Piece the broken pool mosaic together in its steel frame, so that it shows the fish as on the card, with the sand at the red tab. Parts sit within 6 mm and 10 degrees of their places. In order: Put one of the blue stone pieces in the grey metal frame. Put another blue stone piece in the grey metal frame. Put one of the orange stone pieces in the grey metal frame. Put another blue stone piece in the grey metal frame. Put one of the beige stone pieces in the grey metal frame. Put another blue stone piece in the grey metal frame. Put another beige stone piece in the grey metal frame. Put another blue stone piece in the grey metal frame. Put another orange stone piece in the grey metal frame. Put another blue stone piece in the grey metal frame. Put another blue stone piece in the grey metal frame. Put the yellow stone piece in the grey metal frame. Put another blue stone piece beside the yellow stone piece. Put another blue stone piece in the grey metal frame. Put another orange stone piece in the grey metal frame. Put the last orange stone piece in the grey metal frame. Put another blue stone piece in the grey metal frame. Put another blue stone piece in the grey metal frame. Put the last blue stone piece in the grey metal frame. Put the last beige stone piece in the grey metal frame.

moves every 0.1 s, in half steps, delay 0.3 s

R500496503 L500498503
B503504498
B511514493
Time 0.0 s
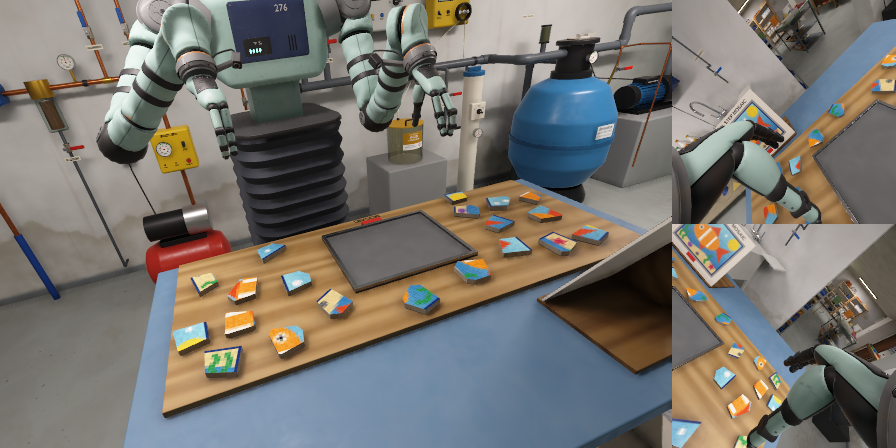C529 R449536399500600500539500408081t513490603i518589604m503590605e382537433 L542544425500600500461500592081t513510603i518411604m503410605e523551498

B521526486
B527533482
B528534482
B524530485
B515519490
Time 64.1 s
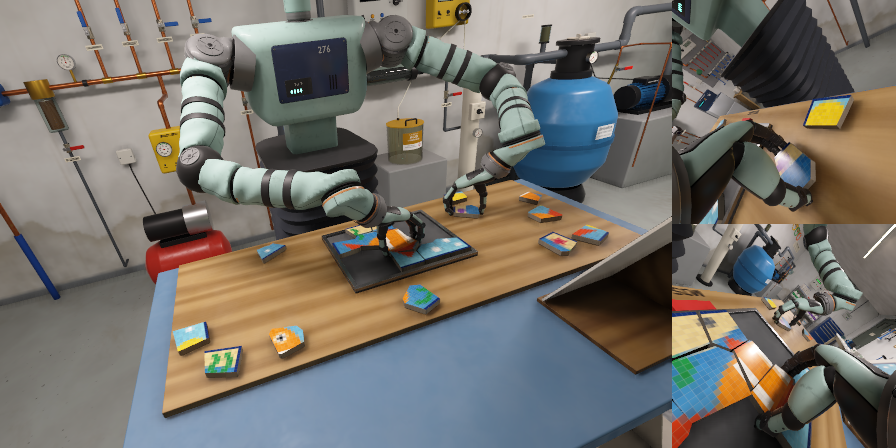C529 R524598404517598507590482541058t513503604i518572605m504575605e429549412 L569601441500600499596500473054t513495604i518428606m503428605e604538501

Rt500501500i500499500m500499500 L497496500
Rt500499500i500501500m500501500 L494492500
R497498500t500499500i500502500m500502500 L496484501
R497492500t500498500i500502500m500502500 L497472500
R496484501t500497500i500503500m500503500 L494464500501502499500
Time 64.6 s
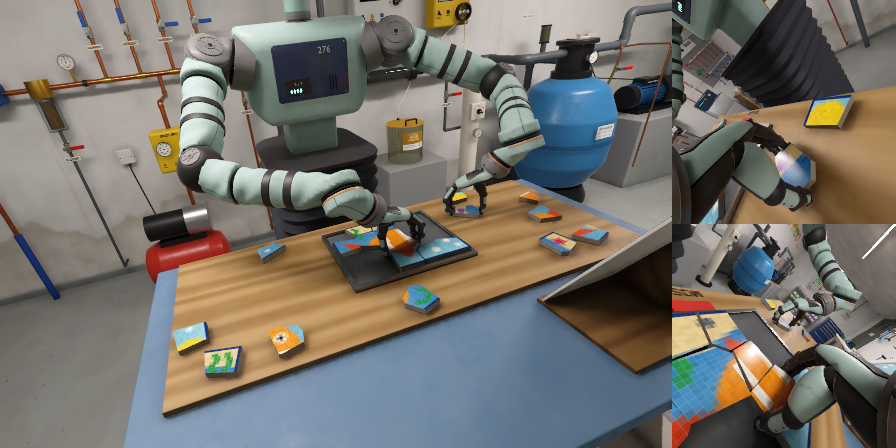C529 R524598404517598507590482541058t513503604i518572605m504575605e429549412 L569601441500600499596500473054t513496604i518429606m503428605e604538501

R494474503t500495500i500506500m500504500 L487460499500508500500
R492466503499504501500t500497500i500506500 L477460497500514500500
R475468503500512506500 L465472496500522500500
R453476507501520510500 L455486492500530500500
R424488512500532514500 L443494489500536500500
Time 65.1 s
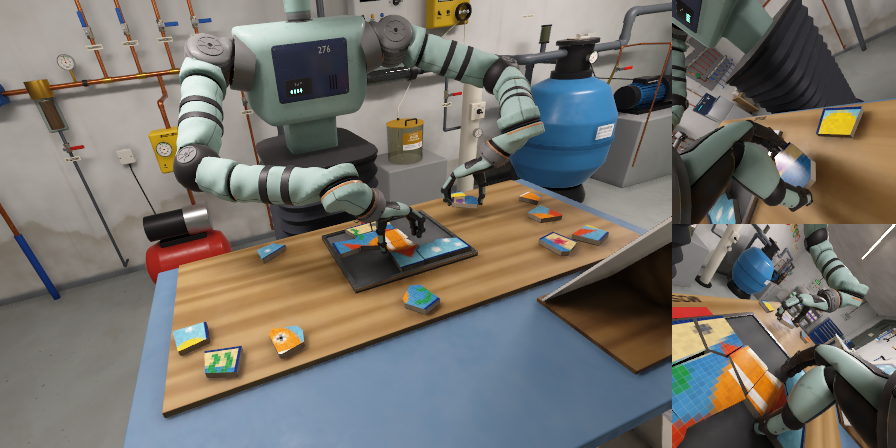C529 R524595405517598507590482540067t513499604i518578605m504579605e428548411 L567593441500600499595500469054t513496604i518429606m503428605e605534500

R400494516497544517500 L436496487501540499500
R386496519496550518500 L433496487501542499500
R378498520497554517500 L435496489500542500500
R376498520499556510500 L436496490500540500500
R374498519500556506500 L436496490500540500500
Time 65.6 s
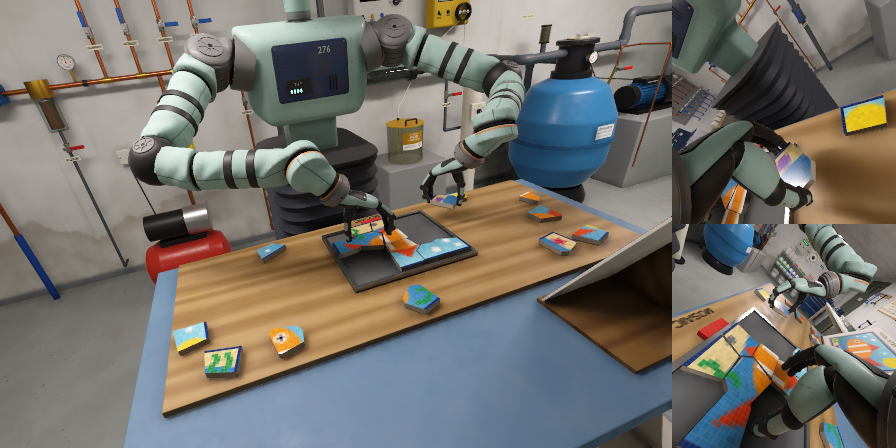C529 R504591407506600502599494511070t513498604i518580605m504581605e410542409 L553591438500600500580500440054t513496604i518429606m503428605e601535488

R373500517500556503500e387490574 L438496489500540500500
R377502516500554500500e396484582 L441498489500540500500
R391512516501548501500 L449508492499534501500
R411522513500540503500 L460516494499526501500
R441522509500528503500 L476516496500516500500
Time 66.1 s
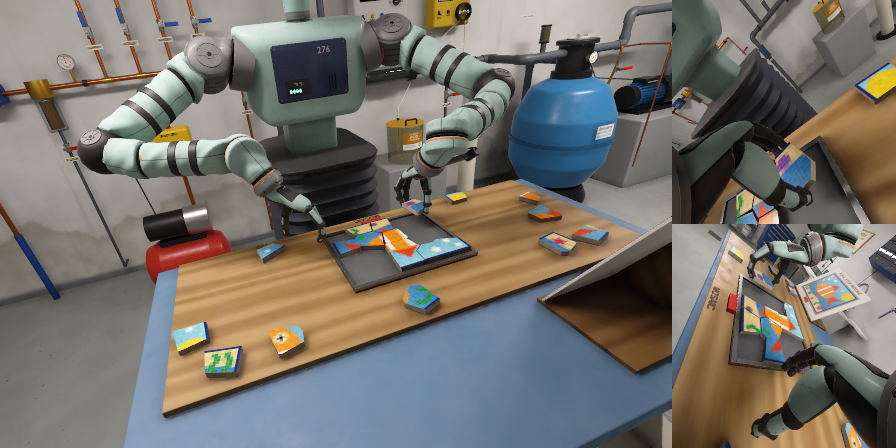C529 R470590412501600500591499459070t513498604i518580605m504581605e378538423 L535591434500600500551500414054t513496604i518429606m503428605e590537470

R465516507500516503500 L487512499500510500500
R483508503499508501500 L494506500
hold
L503498503
L503498503
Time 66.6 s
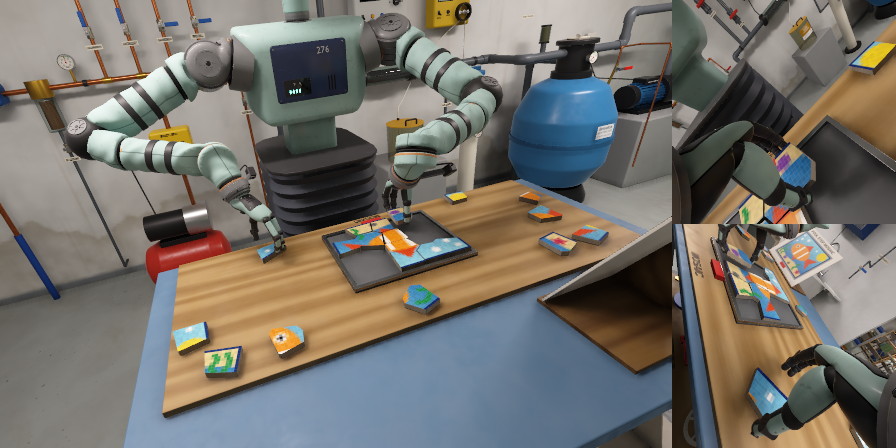C529 R452595414500600500576500435070t513498604i518580605m504581605e362534439 L527595433500600500533500406054t513496604i518429606m503428605e580540462

hold
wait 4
R504498504 L503498503
L504498504
hold
hold
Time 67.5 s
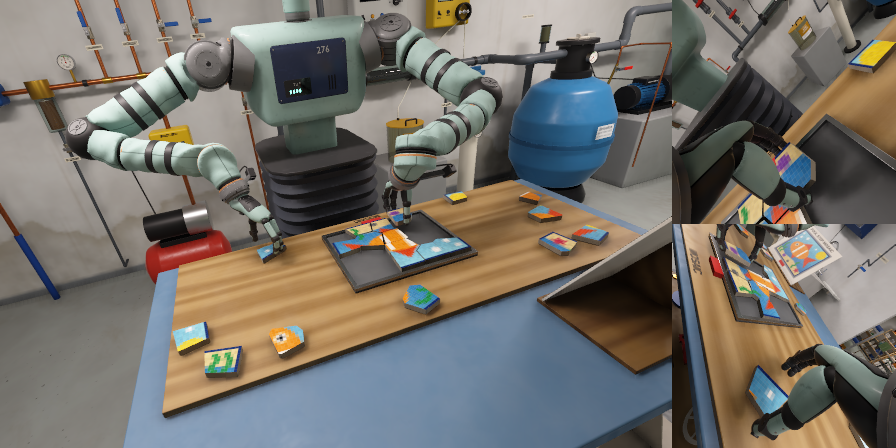C529 R451596414500600500576500435070t513498604i518580605m504581605e362535440 L527595433500600500533500406054t513496604i518429606m503428605e580540462

hold
R501500501t500505500i500495500m500495500 L500498503499502501500
R501502501 L500500503500502503500
R500502503t499505500m500495500 L500504503
R500504503t499505500i500496500m500495500 L500508503
R501508501t500505500i500495500m500495500 L499508501503500503500
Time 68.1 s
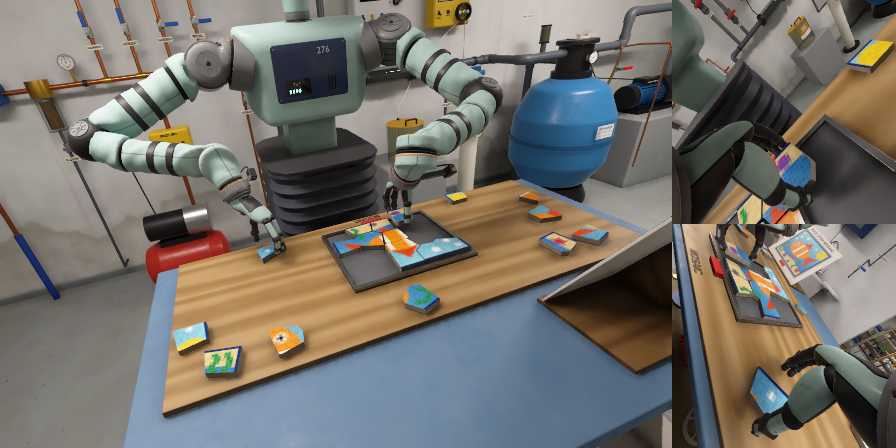C529 R452596414500600500576500435065t513500605i518578605m504578605e362535440 L528595433499600500532500405054t513496604i518429606m503428605e580540462

R500512503t500505500m500495500 L499506499507500504500
R500514503t500505500i500495500m500495500 L499506499508500503500
R501510501t500504500i500495500m500495500 L500504500508500503500
R501506501t500504500i500495500m500495500 L501502501
Rt500504500i500495500m500495500
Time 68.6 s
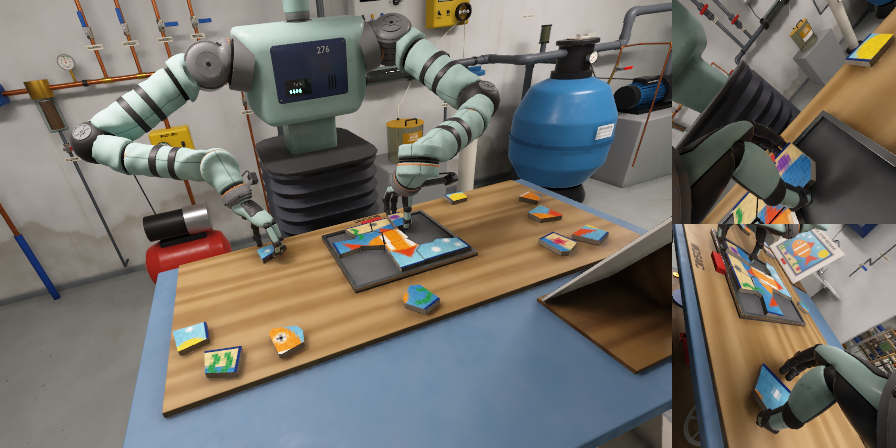C529 R452599414500600500576500435051t513507604i518571605m504571605e363537440 L527598433497600504533505406054t513496604i518429606m503428605e579542462

Rt500504500i500495500m500495500 L500498503500500500500
Rt500504500i500495500m500495500
Rt500504500i500495500m500495500
R500498503t500501500i500499500m500499500
Rt500506499i500497499m500499499 Lt500496500
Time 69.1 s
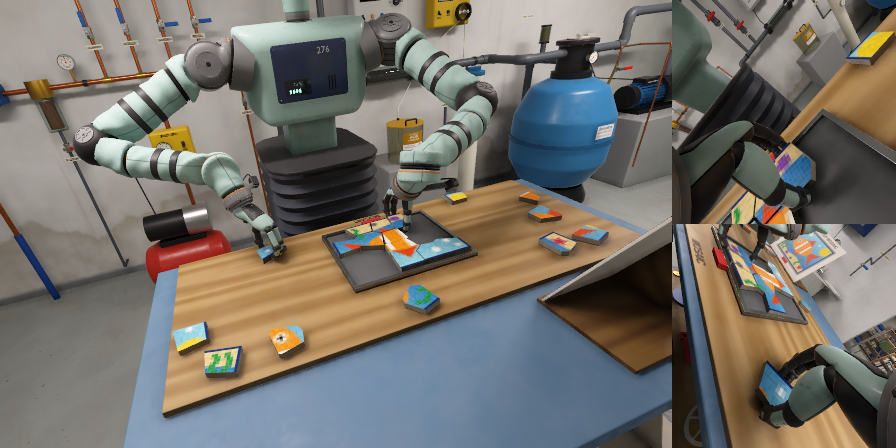C529 R452601414500600500576500435039t513512605i518564605m504564605e363539441 L527599433496600507532508406054t513496604i518429606m503428605e577542461

Lt500499500i500501500m500501500
R503498503t500507499i500496499m500497499 Lt500501500i500499500m500499500
Lt500501500i500498500m500498500
R501496501 L501496501t500502500i500497500m500497500
R501496501 L501492501t500503500i500497500m500497500
L501486501t500504500i500495500m500494500
R500490503 L500474503t500503500
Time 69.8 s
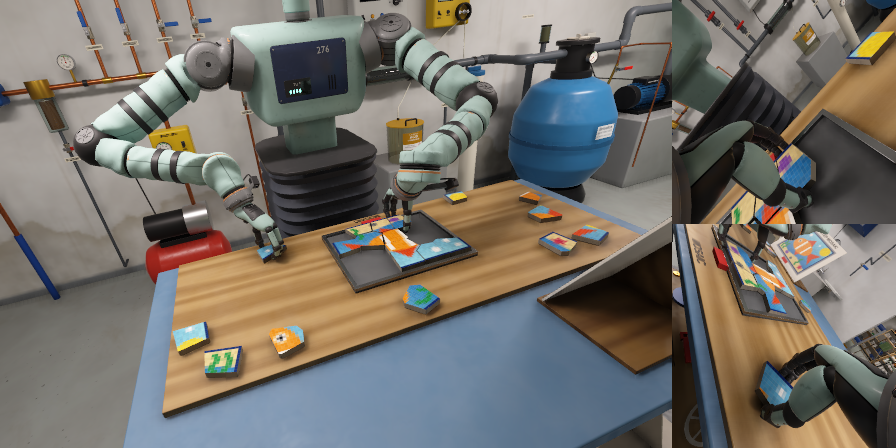C529 R452601415500600500576500435037t513513604i518562605m504563605e363539441 L527599433496600507532508406057t513497604i518427606m503427605e577542461

R500484503 L503466506i500497500
R503474503 L510466510
R507464501500498500500 L517472514499500499500i500499500
R523460503500492500500 L527484521497500497500
R540460503500488500500 L537494528496500499500
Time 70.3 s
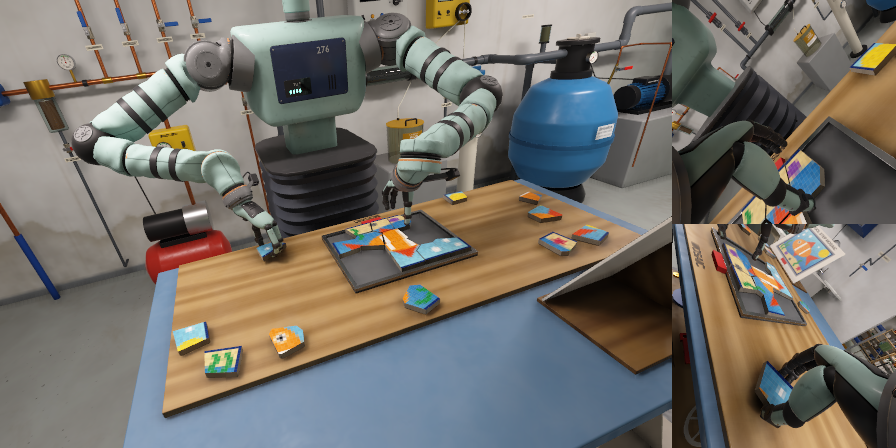C529 R452599415500600500576500435037t513513604i518562605m504563605e363538441 L527593433496600507532508406067t513501604i518422606m503421605e579539461

R561474504500482500500 L547498535494500497500
R583488504500474500500 L555498541493500496500
R605494503500466500500 L557498542494500497500e543498554
R620496504500462500500 L558498541497498497500e538496555
R627496505500460500500 L560498542
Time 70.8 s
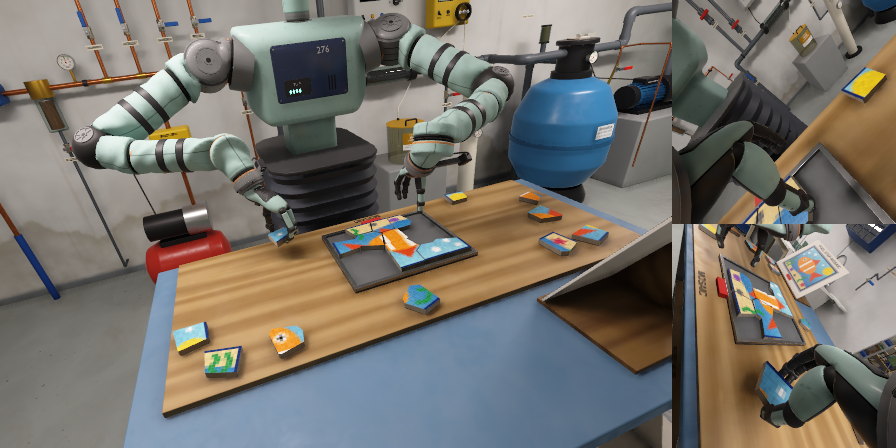C529 R463591415500600500583500444037t513513604i518562605m504563605e368538433 L537591440498600502533503406067t513501604i518421606m503421605e588536467

R629496504500460500500 L558498544
R629496504499460499500 L557498542500500500500
R629494504500460497500 L557498542
R629494504500460497500 L552498541
R626496504500460497500 L548500537
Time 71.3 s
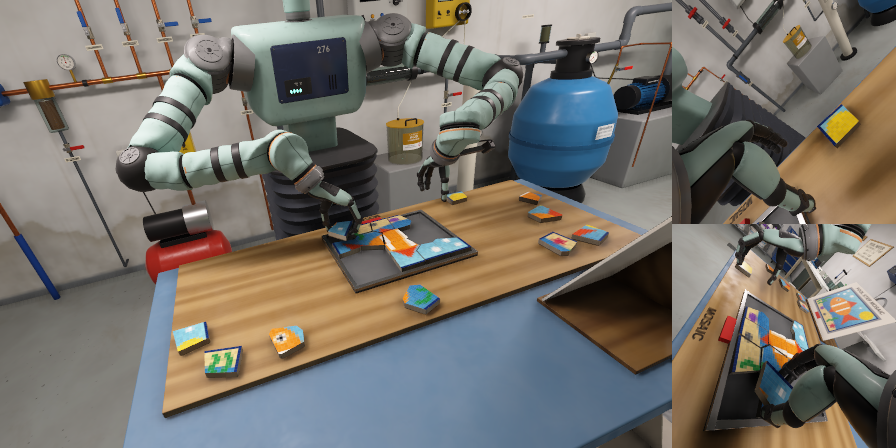C529 R497591415499600500598501478037t513513604i518562605m504563605e398547416 L554591451500600500534500406067t513501604i518421606m503421605e600533483

R622496502500460497500 L540510531
R613496502500464497500 L530520524
R592506501500472497500 L520518517
R569516501500478497500 L511512511
R545516500499486499500
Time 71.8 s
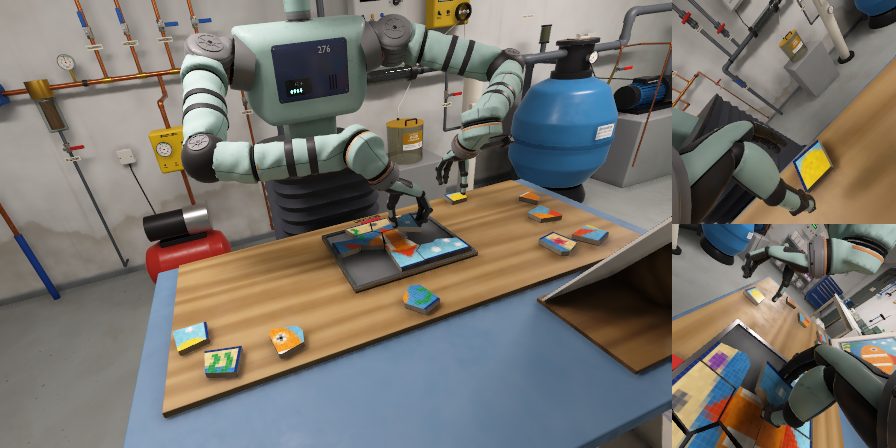C529 R533591415499600500598501517037t513513604i518562605m504563605e434543409 L567593461499600500534500406067t513501604i518421606m503421605e606529497

R525510500499492499500 L496500501
R510506501
R500502500 L497498500500498500500
R497498500499500499500 L499496501
hold
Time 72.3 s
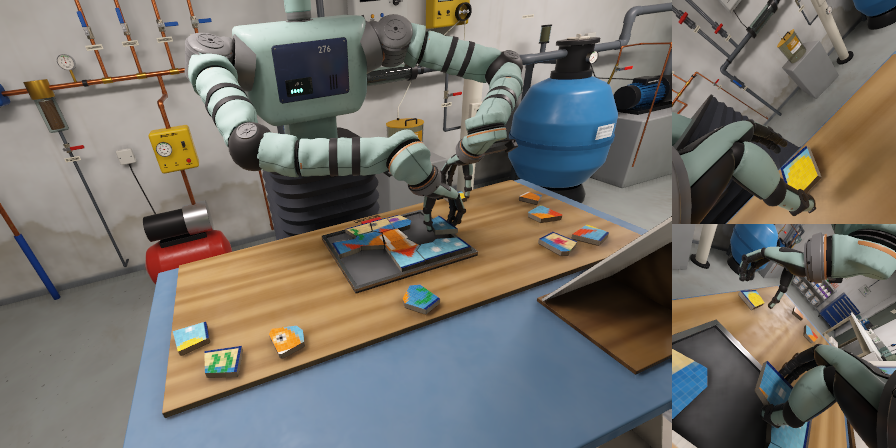C529 R548595416499600500594501533037t513513604i518562605m504563605e455542415 L570596462500600500534500406067t513501604i518421606m503421605e606531500

hold
Rt501506500
hold
hold
hold
hold
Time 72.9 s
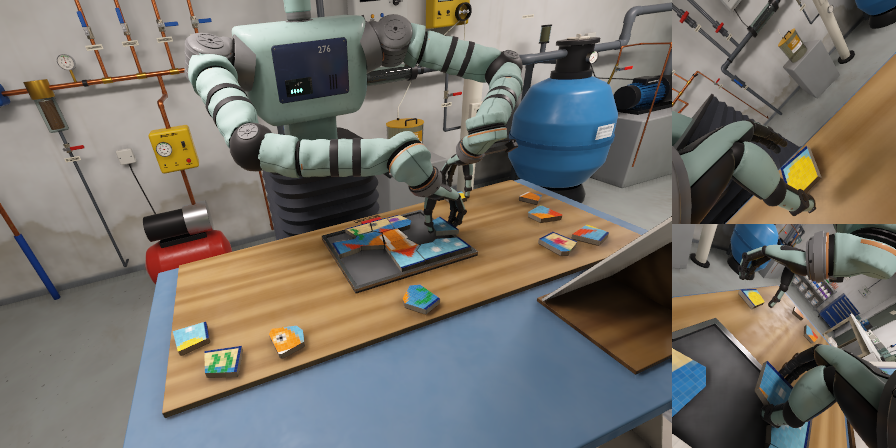C529 R548595416500600500594500533037t513513604i518562605m504563605e455542415 L570596462499600500534500406067t513501604i518421606m503421605e606531500

R494496500 L494496500
hold
hold
hold
R497498500 L494502500t500495500i500504500m500505500
R496500499499500501500 L493508499
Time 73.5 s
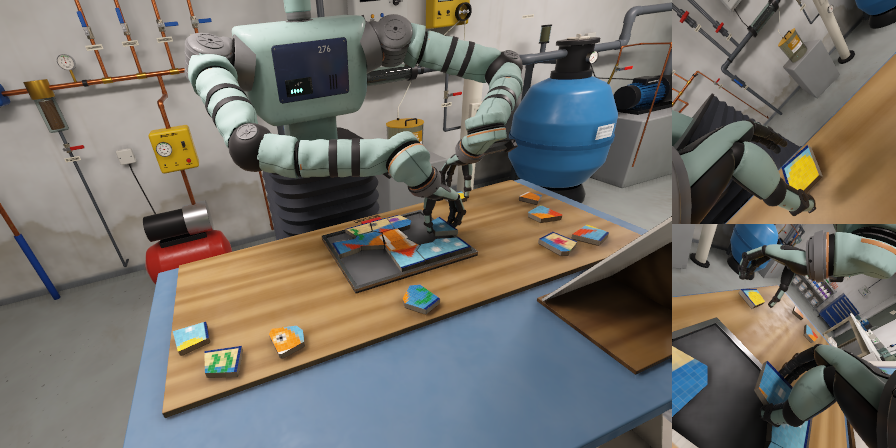C529 R548595415500600500594500533037t513513605i518562605m504563605e455542415 L570596462499600500534500406067t513501604i518421606m503421605e606531500

R496504501 L496512499t500495500
R496506501 L499514501t500495500i500504500m500505500
R497506500500502494500 L499512501t500495500i500504500m500505500
R497506500503502489500 L497510503t500495500m500505500
R496506499504500487500 L497506503t500495500i500504500m500505500
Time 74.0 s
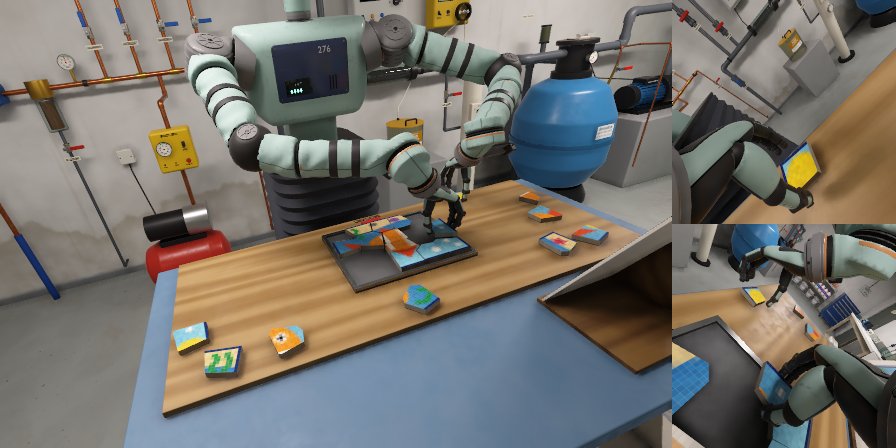C529 R547596415499600499594501533037t513513605i518562605m504563605e455542415 L569598462499600500534500406059t513497604i518425606m503425605e606532500

R496504499504500487500 Lt500495500i500504500m500505500
R496502499503500492500 L497498500t500495500i500504500m500505500
R497498500501500496500 Lt500496500i500504500m500506500
Lt500501500i500505500m500501500
Li500505500
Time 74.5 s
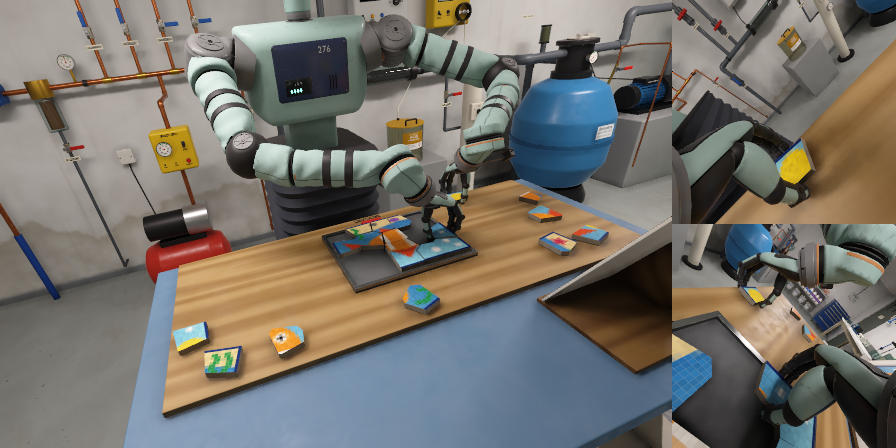C529 R548599415508600502594492532037t513513605i518562605m504563605e452547417 L569601462499600500534500406046t513490604i518430606m503432606e605534500

Li500506500
Li500503500
Rt500505499i500497500m500498500 Lt500495499m500502499
Rt500502500i500499500m500499500 Lt500492499i500503499m500503499
Rt500499500i500501500m500501500 L497496500
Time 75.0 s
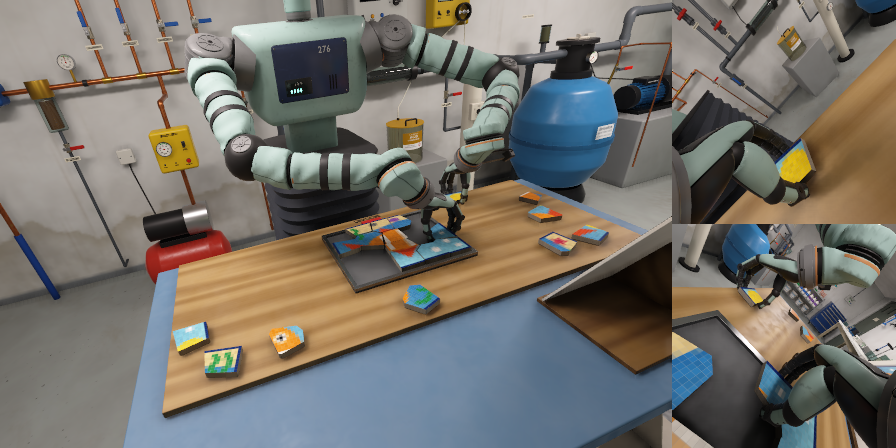C529 R548599415510600503594490532037t513513605i518562605m504562605e451547417 L569601462499600500534500406042t513490604i518436606m503434606e605534500

Rt500499500i500502500m500502500 Li500504499m500503500
Rt500498500i500502500m500503500
R497492503t500497500i500503500m500503500 L497492500
R497484503t500495500i500506500m500507500 L497484500
R497474500t500490500i500511500m500511500 L497474500
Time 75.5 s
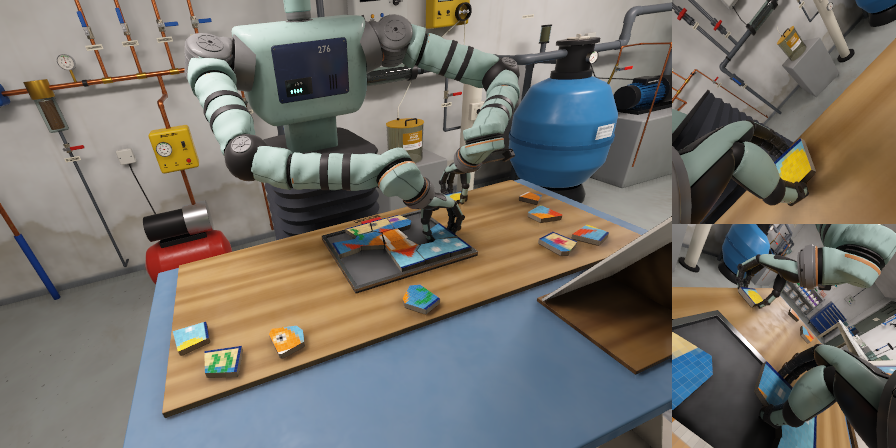C529 R548599415510600503594490532039t513511605i518563605m504563605e451547417 L569601462499600500534500406040t513489604i518437605m503435605e605534500

R493466499t500491500i500512500m500512500 L496464499
R482466493m500508500 L490458493500494500500e504484493
R470470487500498500500 L483460486500488500500
R456482479500498503500 L473474473500482500500
R441494469499498504500 L465488462500476500500
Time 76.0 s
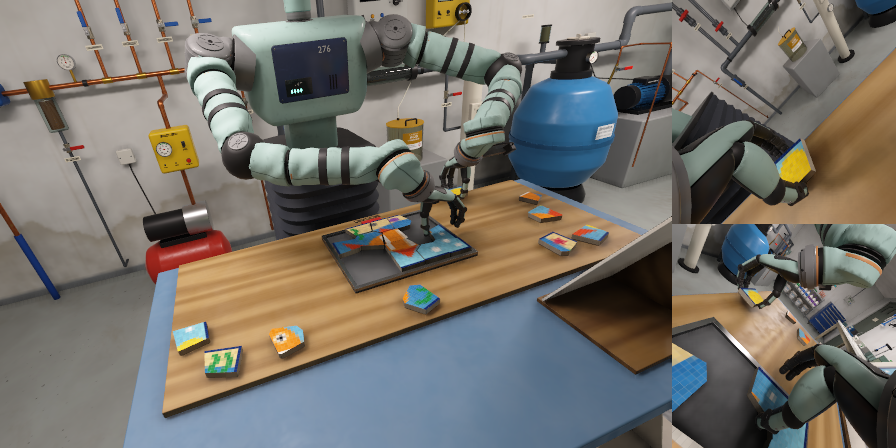C529 R547594414510600502594490532059t513503605i518574605m504575605e450545415 L569596461500600500534500406040t513489604i518437605m503435606e606531499

R424498461499498504500 L456494451500470500500
R408496454500498506500 L449496444500464500500
R395496447499498507500 L440496435500458500500
R384498441499496507500 L435496427500454500500
R378498438499496507500 L432498424499452499500
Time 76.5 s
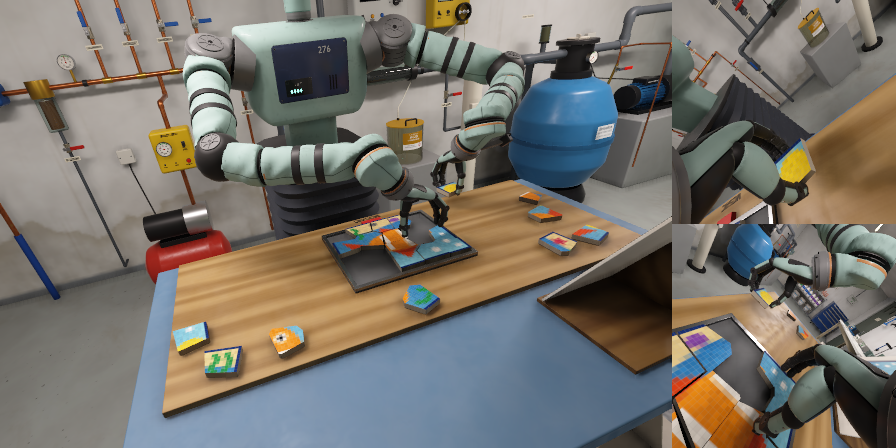C529 R533591407507600501594493534066t513500605i518578605m504578605e438544410 L561591452500600500552500415040t513489604i518437605m503435606e604531492

R378498438499496507500 L430496422497452500500
R378498438500496506500 L429496424497450500500
R378498438 L432496424497450500500
R378498435501496501500 L433496425497450500500
R377498437 L432496424497450500500
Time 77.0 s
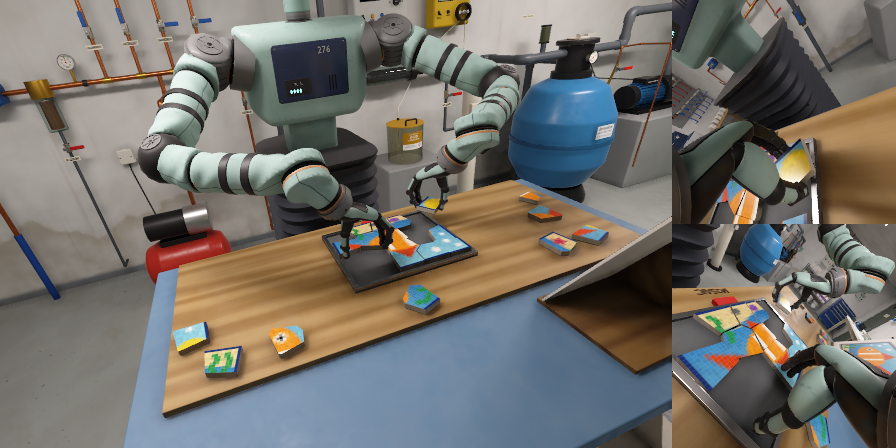C529 R502591391501600500593499536066t513500605i518578605m504578605e413540407 L543591432500600501583500445040t513489604i518437605m503435606e596537479

R378498438499498501500 L432498424497450500500t501494500
R380498437499496501500 L432498424497452500500
R382498440 L435496427496452501500
R390496444500498500500 L439496431496454501500
R402496451 L446496438497460500500
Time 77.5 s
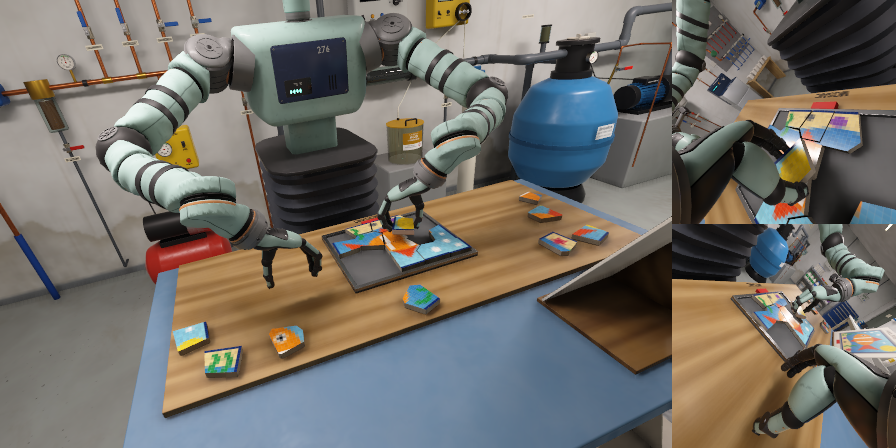C529 R468591373501600500592499539066t513500605i518578605m504578605e395536411 L524591410501600501599499489040t513489604i518437605m503435606e584541466

R416500456500498503500 L453498448497464500500
R435510466 L463508461497472500500
R452518475499498501500 L474516469497478500500
R467518485 L483516480497484500500
R482512493 L490512490497492500500
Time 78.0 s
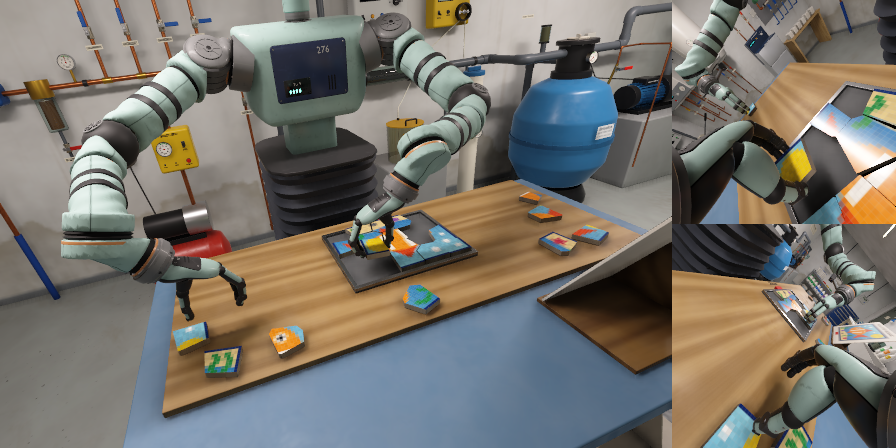C529 R438591358501600501591499541066t513500605i518578605m504578605e391533411 L508591392500600501596499529040t513489604i518437605m503436606e571542456

R493506499 L497506497497496500500
L501502501
hold
hold
L500496503
